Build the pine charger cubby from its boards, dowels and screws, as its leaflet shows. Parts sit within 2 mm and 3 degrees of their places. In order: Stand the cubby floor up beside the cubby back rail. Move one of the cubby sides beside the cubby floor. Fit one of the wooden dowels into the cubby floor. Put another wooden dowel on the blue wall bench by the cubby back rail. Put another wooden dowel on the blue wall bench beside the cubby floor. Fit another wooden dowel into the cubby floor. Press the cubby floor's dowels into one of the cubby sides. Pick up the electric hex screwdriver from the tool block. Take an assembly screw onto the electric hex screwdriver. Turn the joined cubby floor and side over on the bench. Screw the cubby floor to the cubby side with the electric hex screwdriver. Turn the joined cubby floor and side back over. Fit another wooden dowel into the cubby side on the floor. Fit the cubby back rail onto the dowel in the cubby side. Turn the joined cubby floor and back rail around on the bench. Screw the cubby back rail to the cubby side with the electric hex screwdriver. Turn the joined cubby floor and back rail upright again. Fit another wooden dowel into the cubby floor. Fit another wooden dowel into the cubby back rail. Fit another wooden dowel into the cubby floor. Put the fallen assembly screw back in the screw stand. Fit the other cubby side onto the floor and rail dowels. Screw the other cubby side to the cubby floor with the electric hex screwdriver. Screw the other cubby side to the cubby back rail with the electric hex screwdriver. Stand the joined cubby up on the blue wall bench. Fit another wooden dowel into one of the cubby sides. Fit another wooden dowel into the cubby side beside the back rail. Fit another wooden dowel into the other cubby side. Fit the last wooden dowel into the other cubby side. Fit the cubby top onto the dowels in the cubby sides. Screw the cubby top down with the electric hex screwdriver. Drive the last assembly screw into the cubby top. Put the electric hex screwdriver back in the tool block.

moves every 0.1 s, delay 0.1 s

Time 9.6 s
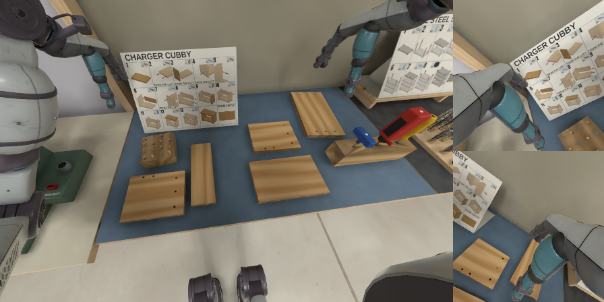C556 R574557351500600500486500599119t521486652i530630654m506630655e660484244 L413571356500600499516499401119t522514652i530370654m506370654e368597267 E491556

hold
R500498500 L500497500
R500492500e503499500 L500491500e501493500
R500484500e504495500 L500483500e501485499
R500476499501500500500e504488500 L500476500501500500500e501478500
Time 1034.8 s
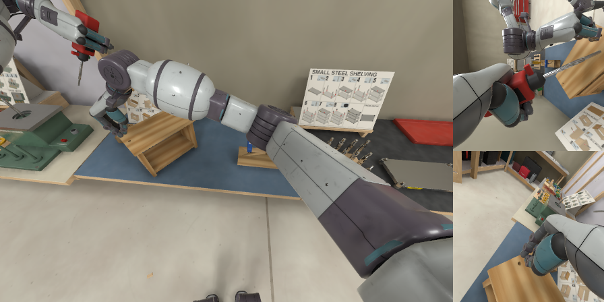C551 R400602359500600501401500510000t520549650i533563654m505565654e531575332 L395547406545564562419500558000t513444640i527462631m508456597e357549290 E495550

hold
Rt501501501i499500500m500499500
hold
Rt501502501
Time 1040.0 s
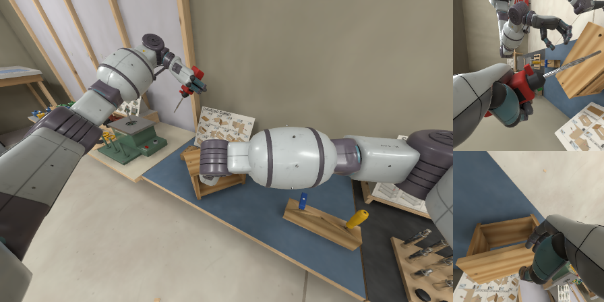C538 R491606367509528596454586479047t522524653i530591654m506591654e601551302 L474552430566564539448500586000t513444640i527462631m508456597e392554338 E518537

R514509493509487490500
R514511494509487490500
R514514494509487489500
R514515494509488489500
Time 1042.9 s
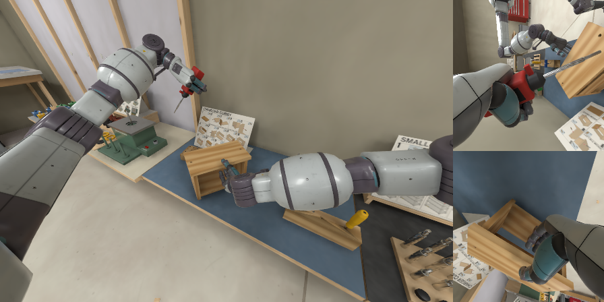C538 R498623378461499592500600501047t522524653i530591654m506591654e611549296 L474552430565564539448500586000t513444640i527462631m508456597e392554338 E518537

R490500523
R490500521
R494499514
hold
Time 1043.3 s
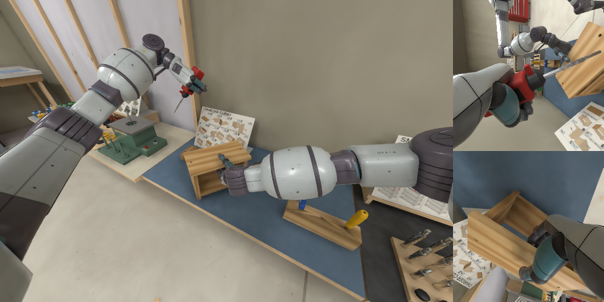C538 R494623388462499592500600501047t522524653i530591654m506591654e605548300 L474552430565564539448500586000t513444640i527462631m508456597e392554338 E518537

hold
hold
hold
Ri500499500m500499500
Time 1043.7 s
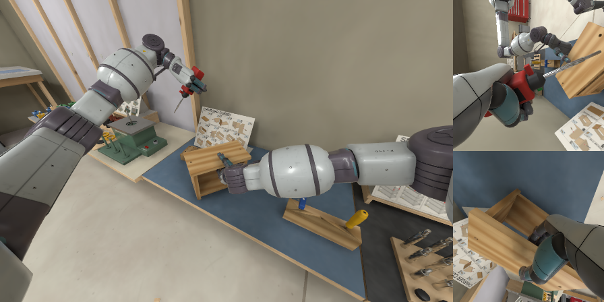C538 R494623388461499592500600501047t522524653i530591654m506591654e604548301 L474552430566564539448500586000t513444640i527462631m508456597e392554338 E518537

Rt500504500i500496500m500496500
hold
Ri500496500m500496500
Rt500503500i500496500m500496500
Rt500503500i500496500m500496500
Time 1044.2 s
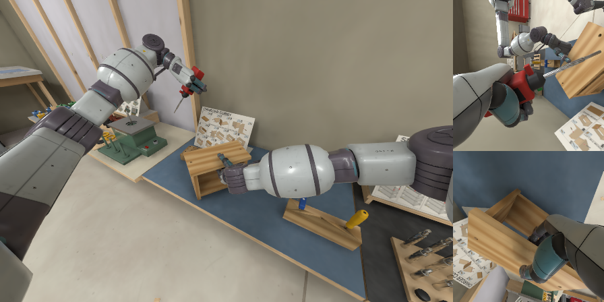C538 R494623388461499592500600501039t522527653i530587654m506587654e604548301 L474552430566564539448500586000t513444640i527462631m508456597e392554338 E518537

Ri500496500m500496500
Rt500503500i500496500m500496500
Rt499503500i500496500m500496500
Rt499503500i500496500m500496500
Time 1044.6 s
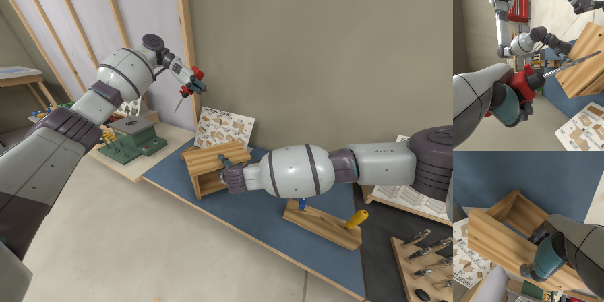C538 R494623388461499592500600501032t522530653i530582654m506582654e604548301 L474552430566564539448500586000t513444640i527462631m508456597e392554338 E518537

Rt500503500i500496500m500496500
Rt500504500i500496500m500496500
Rt500504500i500496500m500496500
Rt500504500i500496500m500496500
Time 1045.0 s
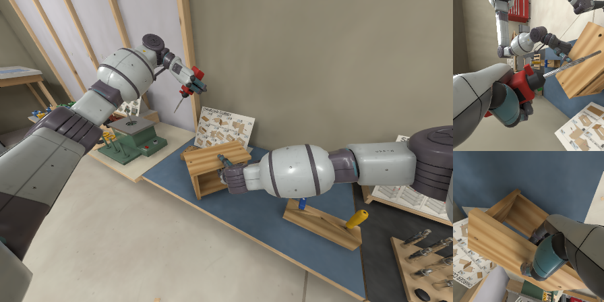C538 R494623388461499592500600501023t521534653i530577654m506577654e604548301 L474552430566564539448500586000t513444640i527462631m508456597e392554338 E518537

Rt500504500i500496500m500496500
Rt500504500i500501500m500496500
Rt500504500i500501500m500501500
Rt500506498i500495498m500498499
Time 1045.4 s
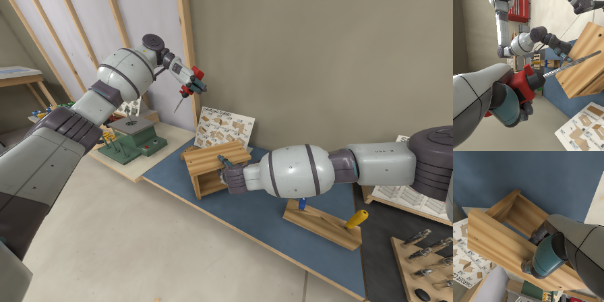C538 R494623388461499592500600501016t521538653i530575655m506574655e604548301 L474552430566564539448500586000t513444640i527462631m508456597e392554338 E518537

Rt502521493i499484495m500493497
Rt504533486i499476490m500487494
Rt504536484i499475489m501486493
Rt505536484i499475489m501486494
hold
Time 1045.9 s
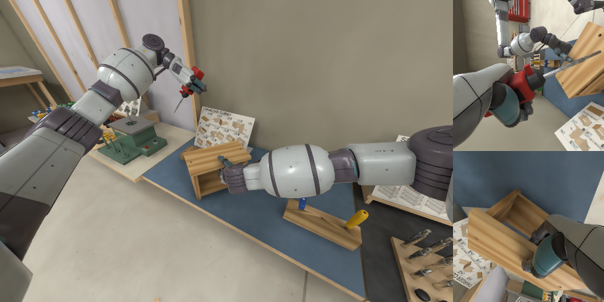C538 R494623388461499592500600501012t522541652i530573654m506573654e604547301 L474552430566564539448500586000t513444640i527462631m508456597e392554338 E518537

hold
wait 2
R500500499500500501500
hold
hold
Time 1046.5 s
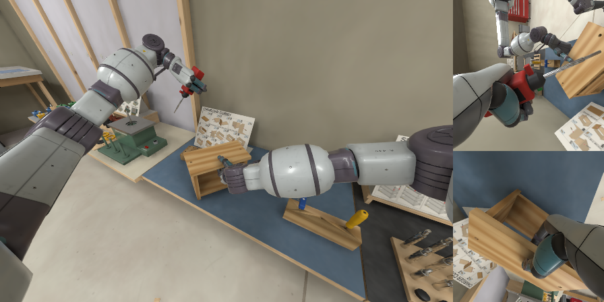C538 R494623388462499592501600501011t521541652i524573653m506573654e604547301 L474552430566564539448500586000t513444640i527462631m508456597e392554338 E518537

Rt504536485
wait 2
L492515511503495497500
L484532523506489493500
L478543530508486491500
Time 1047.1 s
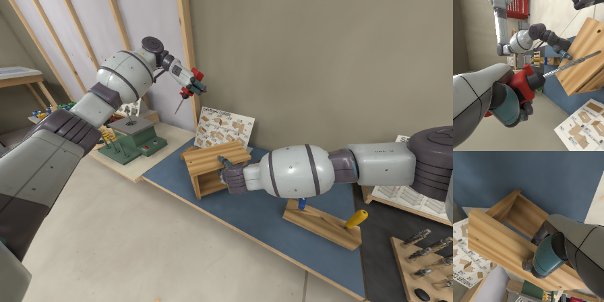C538 R494623388462499592500600501011t521541652i525573653m506573654e604548301 L472556434565562544445499583000t513444640i527462631m508456597e391555338 E518537

L478540530508486491500
L480540529508485491500
L481541529508485491500
Rt503536484i504474489 L480541529509485491500
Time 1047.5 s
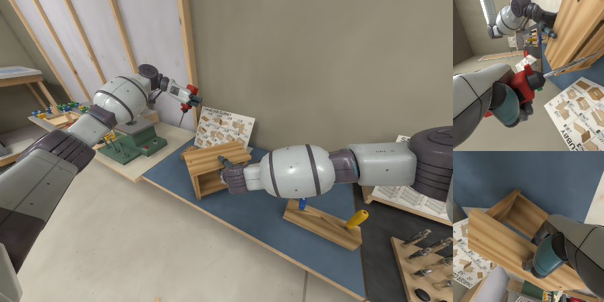C538 R494623388462499592500600501011t521541652i525572653m506573654e604548300 L464573447562548563429499570000t513444640i527462631m508456597e384567332 E518537

L479540530509485490500
Ri501475489 L480541530509485490500
Ri494479492 L481541530508485491500
R500499500 L482541530508485491500
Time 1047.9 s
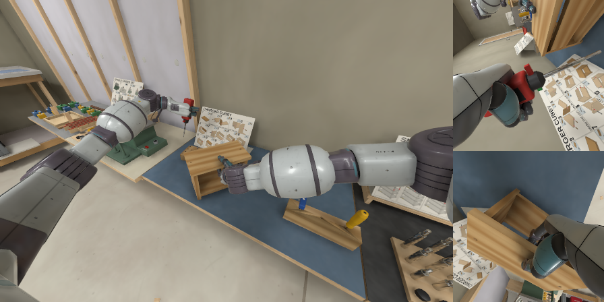C538 R495623388462499592500600501011t521541652i529572654m506573654e605548300 L456589460553531579417502555000t513444640i527462631m508456597e382580327 E518537

Ri503475489 L482541531508485491500
Ri498477489 L481542531508484491500
Ri494479490m500487493 L483540529508485491500
L489537520506489494500
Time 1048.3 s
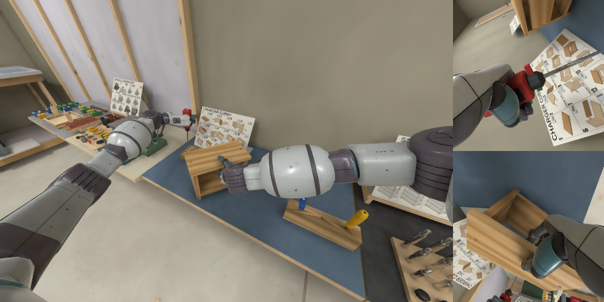C538 R494623388462499592500600501011t521540652i534572654m506572654e604548300 L447605473539516591408509538000t513444640i527462631m508456597e388593325 E518537

Rt504536484i499477490 L494531510503494497500
L497517503
L498507500500498500500
hold
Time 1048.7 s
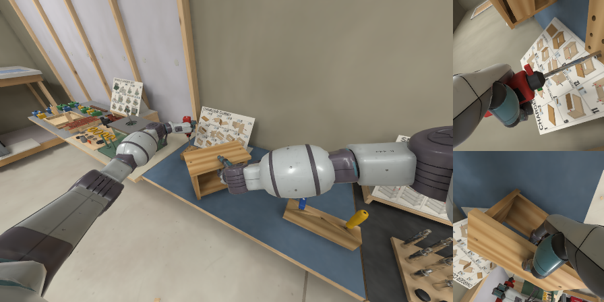C538 R494623388462499592500600501011t521541652i533572654m505573654e604548300 L445615477533510594406511532000t513444640i527462631m508456597e396600325 E518537

hold
L501498500
hold
L500498500
hold
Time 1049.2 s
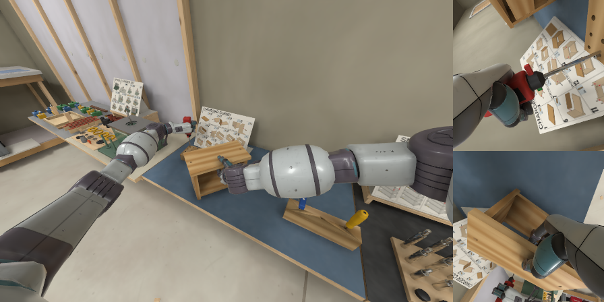C538 R494623388462499592500600501011t521541652i533572654m505573654e604548300 L445616478532510594406511531000t513444640i527462631m508456597e396600325 E518537

L500498499499500500500
L500498499
hold
Rt504537484
L506498503500500500500
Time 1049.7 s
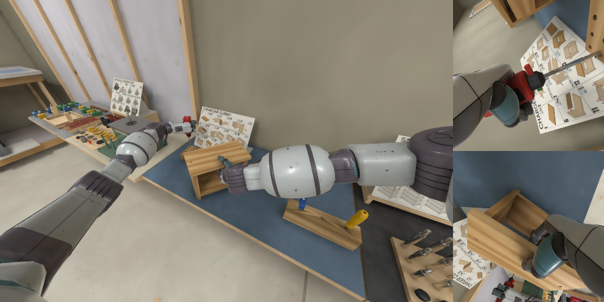C538 R494623388462499592500600501011t521541652i533572654m505573654e604548300 L445615478532510594406511531000t513444640i527462631m508456597e396600325 E518537

L516496509502500499500
L522498512503500499500
L520503511502500499500
L513506508501500500500
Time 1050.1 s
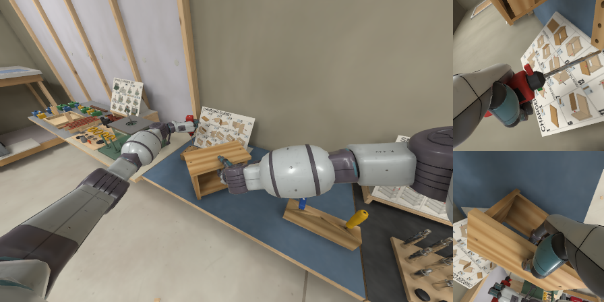C538 R494623388462499592500600501011t521541652i533572654m505573654e604548300 L450615480533507594406512532000t513444640i527462631m508456597e401600328 E518537

L508509505
L504508503500499500500
hold
hold
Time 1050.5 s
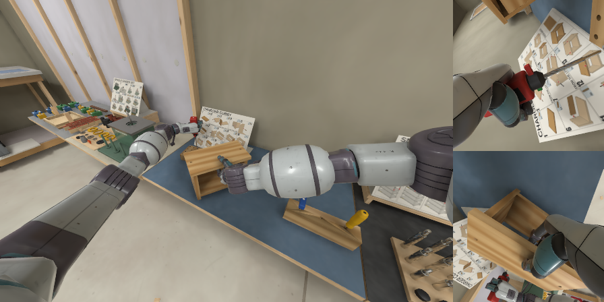C538 R494623388462499592500600501011t521541652i533572654m505573654e604548300 L454618483533505594406512532000t513444640i527462631m508456597e408599331 E518537

Rt505537484i496476489
hold
hold
hold
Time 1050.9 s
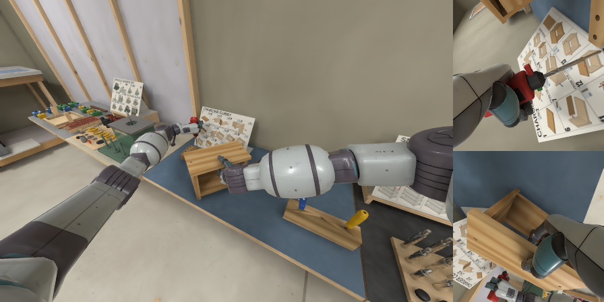C538 R494623388461499592500600501011t523540653i536572654m505572654e604548300 L454618483532505595406512531000t513444640i527462631m508456597e408600331 E518537

L499499500
hold
hold
hold
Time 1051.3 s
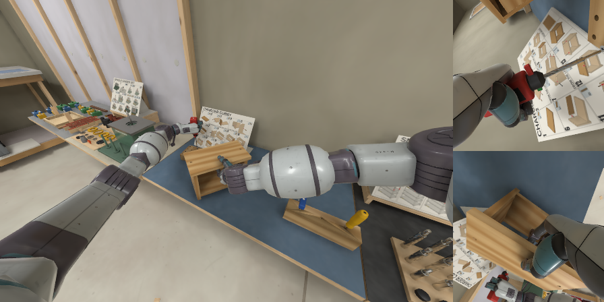C538 R494623388461499592499600501011t523540653i536572654m505572654e604548300 L454618483532505595406512531000t513444640i527462631m508456597e408599331 E518537

Rt504537484i493475489 L502500499
L503500498499500501500
hold
Ri488474487
hold
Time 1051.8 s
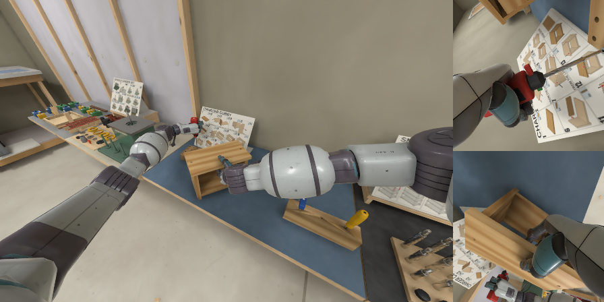C538 R494623388461499592499600500011t525540653i541571654m505572653e605548300 L454619483532505595406511531000t513444640i527462631m508456597e407600330 E518537

hold
Ri500476490m502486494 L500500500
Ri503477491 L500500501
L500500500
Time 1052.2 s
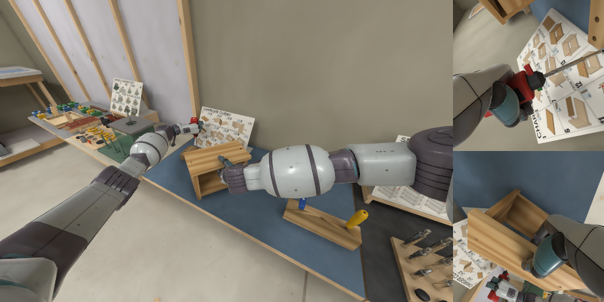C538 R494623388462499592500600501011t522540652i527572654m506572654e604548300 L454619483532505595406511531000t513444640i527462631m508456597e408600330 E518537

L500501500
Ri500476489m500487494
L500502500
L500502500
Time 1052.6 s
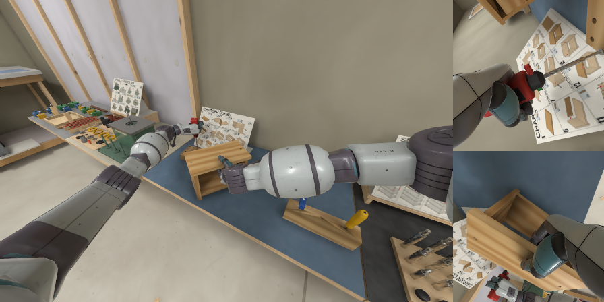C538 R494623388462499592500600501011t523540653i529572654m506572654e604548300 L454619483532505595406511531000t513444640i527462631m508456597e408600331 E518537

L500503499
L500504499
L499505500
Rt503537484 L499505500
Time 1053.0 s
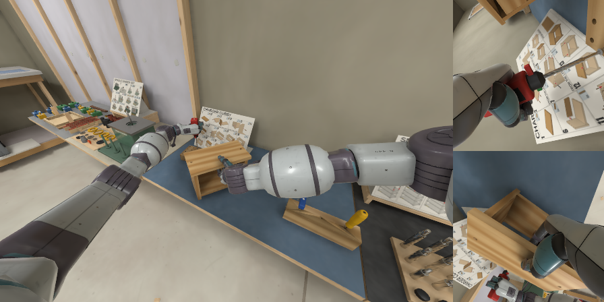C538 R494623388462499592500600501011t523540653i528572654m506572654e604548301 L454620483532506595406511531000t513444640i527462631m508456597e408600331 E518537

hold
hold
hold
L500501499
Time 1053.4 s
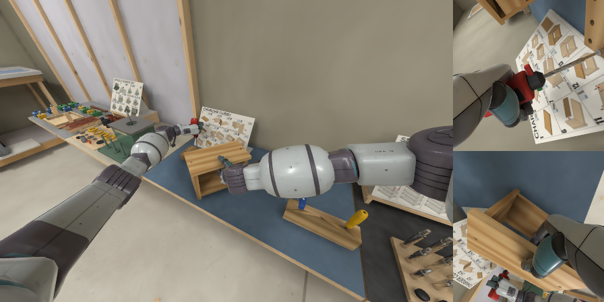C538 R494623388462499592500600501011t523540653i528572654m506572654e604548301 L454620483532507595406511531000t513444640i527462631m508456597e409599331 E518537

L500499499
Rt502537484 L500497500
L500495500
L500492500
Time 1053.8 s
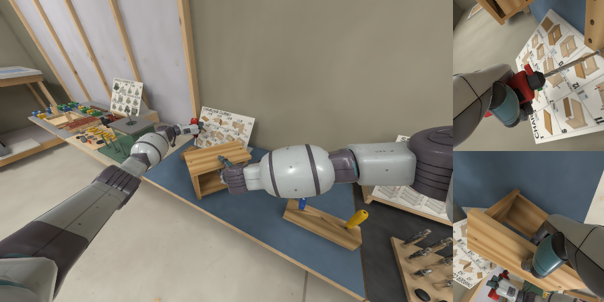C538 R494623388462499592500600501011t523540653i528572654m506572654e604548300 L454620483532506595406511531000t513444640i527462631m508456597e408600331 E518537

L499489499
L499485499
L499483499
L500480499
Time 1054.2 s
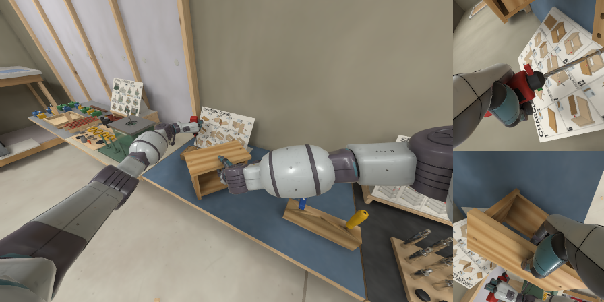C538 R494623388462499592500600501011t522540653i528572654m506572654e604548300 L454616483532505595406511531000t513444640i527462631m508456597e407599330 E518537

L500480499
Rt501537484 L500480499
L500482500
L500483500
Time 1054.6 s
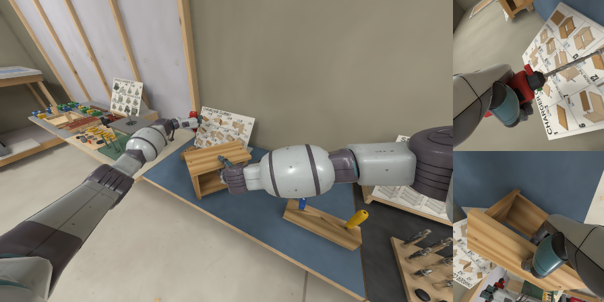C538 R494623388462499592500600501011t522540653i528572654m506572654e604548300 L454608483532505595406511531000t513444640i527462631m508456597e403598330 E518537

L500485499500501500500
L500490499
hold
hold
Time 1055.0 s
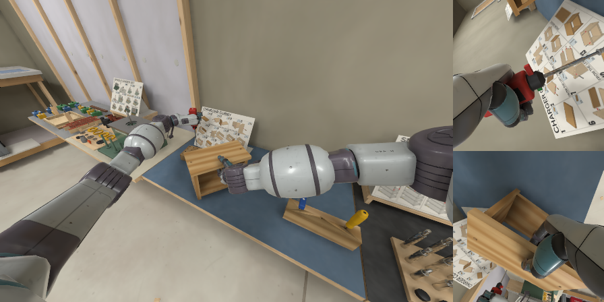C538 R494623388462499592500600501011t522540653i528572654m506572654e604548300 L454603483533505594406511532000t513444640i527462631m508456597e402596330 E518537

hold
L498488479499505500500
Rt500536484 L496477459499511500500
L493470448499514501500
L495470448500516500500
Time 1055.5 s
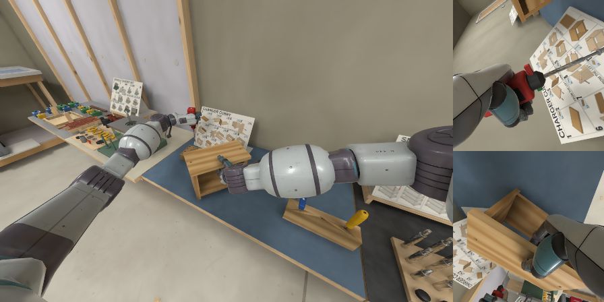C538 R494623388461499592500600501011t522540652i528572654m506572654e604548300 L454599475538505592408511538000t513444640i527462631m508456597e394597325 E518537

L496471449500516500500
L497472449500516500500
L496471449500516500500
L496472449500517500500
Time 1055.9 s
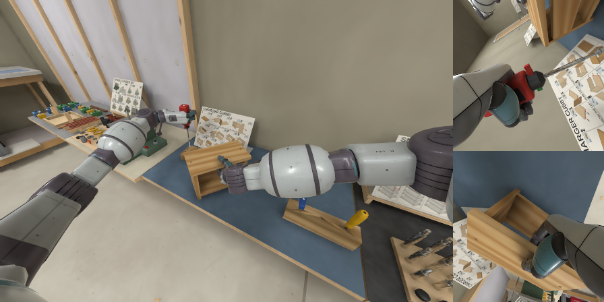C538 R494623388461499592500600501011t522540652i528572654m506572654e604548300 L453588454556505583417511555000t513444640i527462631m508456597e378595317 E518537

L496471449499517500500
L497471449499517500500
L497471449500516500500
L497472450500516500500
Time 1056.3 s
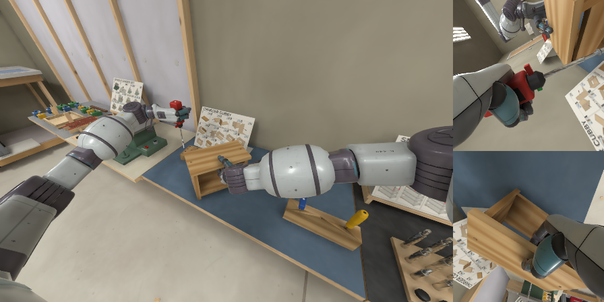C538 R494623388461499592500600501011t522540652i528572654m506572654e604548300 L452576433572505569431512572000t513444640i527462631m508456597e368591310 E518537

L496470450500516500500
Rt499536484 L497473451500516501500
L498483459500514501500
L498495470499511500500
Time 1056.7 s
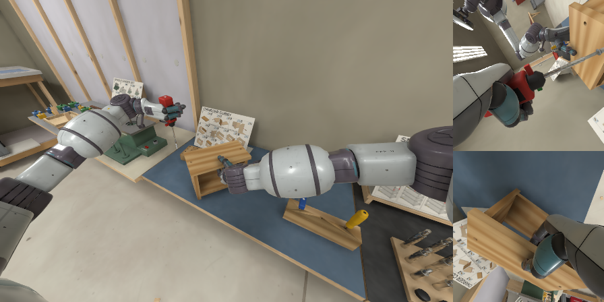C538 R494623388461499592500600501011t522540652i528572654m506572654e604548300 L452565412585504553447511584000t513444640i527462631m508456597e360586305 E518537

L499502484
L500501494500503500500
hold
L500499499
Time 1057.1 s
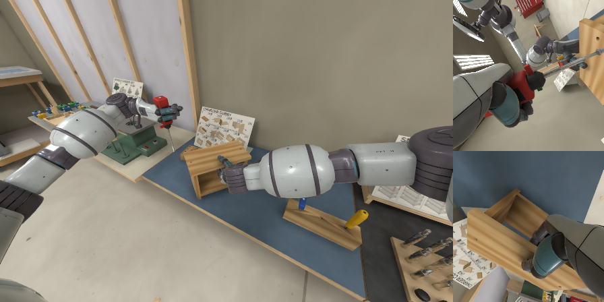C538 R494623388462499592500600501011t522540652i528572654m506572654e604548300 L451564404589504545455511588000t513444640i527462631m508456597e358586303 E518537

hold
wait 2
L500499499
hold
hold
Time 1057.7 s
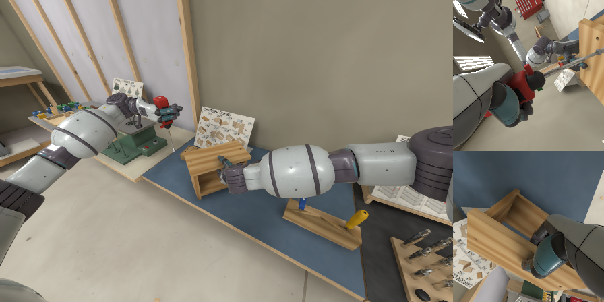C538 R494623388462499592500600501011t522540652i528572654m506572654e604548300 L451564404590504544455511589000t513444640i527462631m508456597e358586303 E518537

Rt498536484 L512499492
L525500485499500502500
L533500480
L533499481
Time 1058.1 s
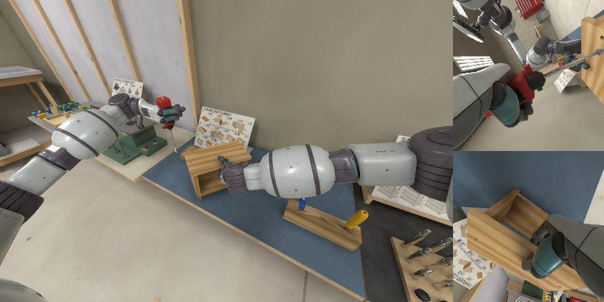C538 R494623388462499592500600501011t521540652i528572654m506572654e605548300 L456564401590505544455511589000t513444640i527462631m508456597e358586302 E518537

L532499481
L531500482
L525504485
L517508489499500500500
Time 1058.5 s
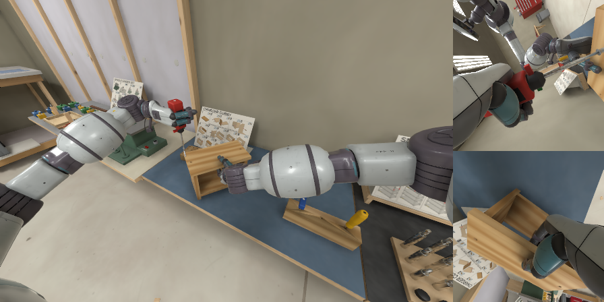C538 R494623388462499592500600501011t521541652i528572654m506572654e604548300 L469564394589505545455511589000t513444640i527462631m508456597e357588301 E518537

L508506494
hold
hold
hold
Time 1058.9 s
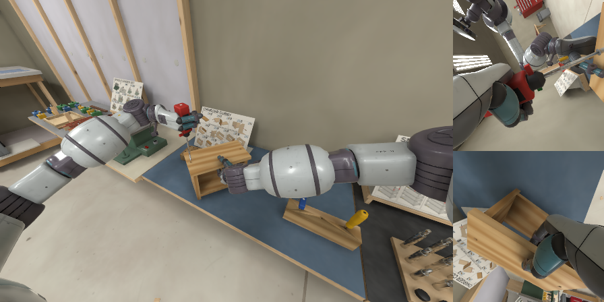C538 R494623388462499592500600501011t521541652i528572654m506572654e604548300 L474567391589505545455512589000t513444640i527462631m508456597e358590300 E518537

hold
hold
hold
Rt497536484 L501500500
hold
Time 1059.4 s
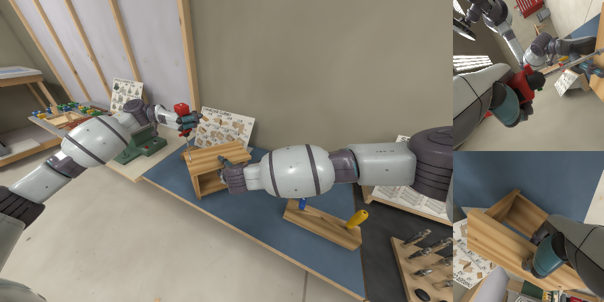C538 R494623388462499592500600501011t521540652i528572654m506572654e604548300 L474567391589505544455512589000t513444640i527462631m508456597e358590300 E518537

hold
hold
L499500499
L499502499
L500503498
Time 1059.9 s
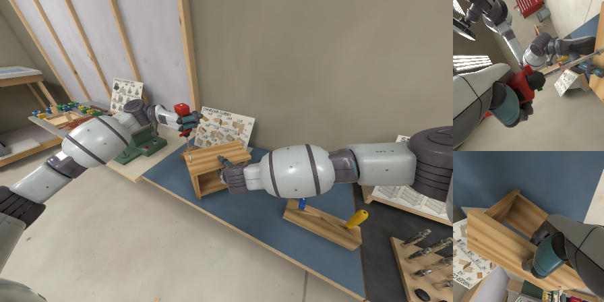C538 R494623388462499592500600501011t521541652i528572654m506572654e604548300 L474567391589505544455512589000t513444640i527462631m508456597e358590300 E518537

L500502498
L500501499499500502500
hold
L500499499500500501500
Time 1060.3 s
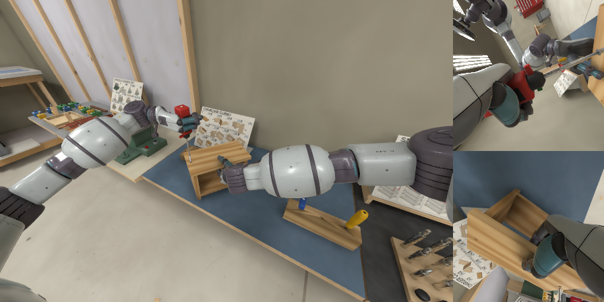C538 R494623388462499592500600501011t521541652i528572654m506572654e604548300 L474568391589506544455512589000t513444640i527462631m508456597e358590300 E518537

hold
hold
L499501500
L500504500
L500505499
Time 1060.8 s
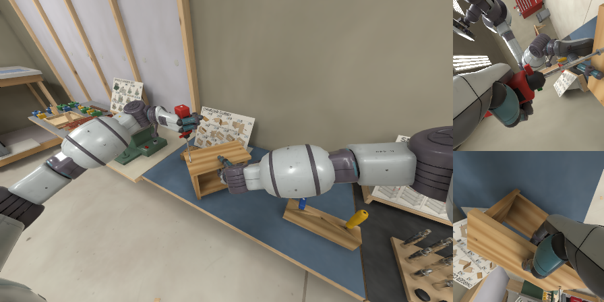C538 R494623388462499592500600501011t521541652i528572654m506572654e604548300 L474568391589506545455512589000t513444640i527462631m508456597e357590300 E518537

L500505499
hold
Rt496536484
hold
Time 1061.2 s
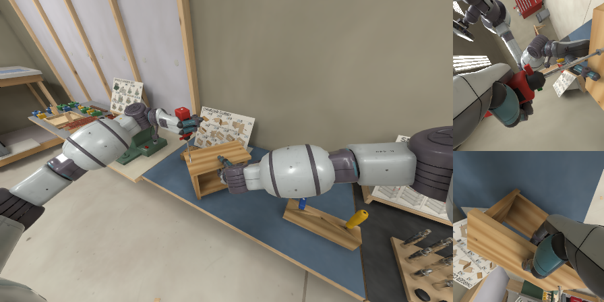C538 R494623388462499592500600501011t521540652i528572654m506572654e604548300 L474571391589506545455512589000t513444640i527462631m508456597e358591299 E518537

hold
L500502499
L500504499
L499506499499500500500
L499506500
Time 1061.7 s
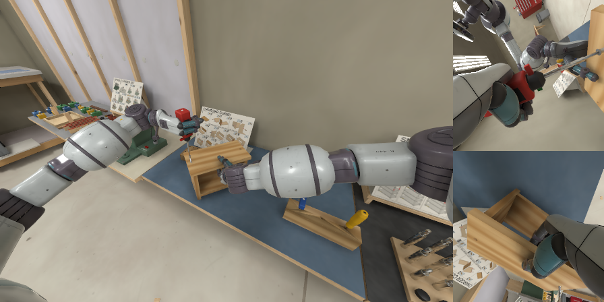C538 R494623388462499592500600501011t521541652i528572654m506572654e604548300 L474572391589506545455512589000t513444640i527462631m508456597e358591299 E518537

L499507500
L500506499500500500500
L500506499
L500507499
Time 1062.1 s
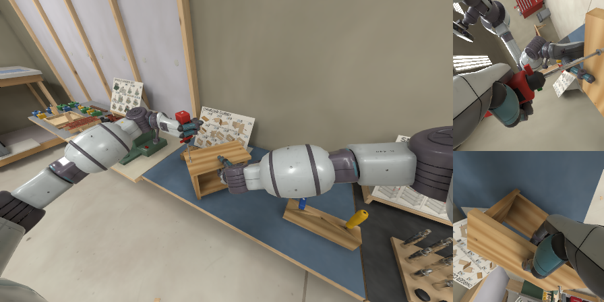C538 R494623388462499592500600501011t521541652i528572654m506573654e604548300 L474574391589505545455513588000t513444640i527462631m508456597e358593299 E518537

L500507500
hold
L500506500500501498500
L500506500
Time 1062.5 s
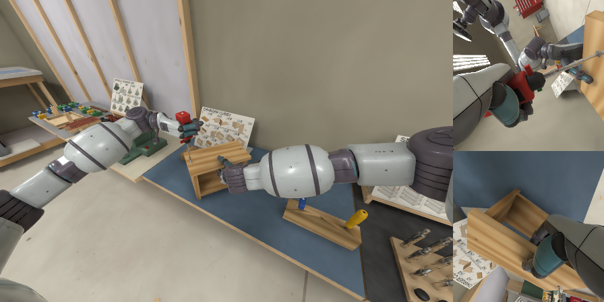C538 R494623388462499592500600501011t521541652i528572654m506573654e604548301 L474575391589507545455512588000t513444640i527462631m508456597e357592299 E518537

hold
hold
hold
hold
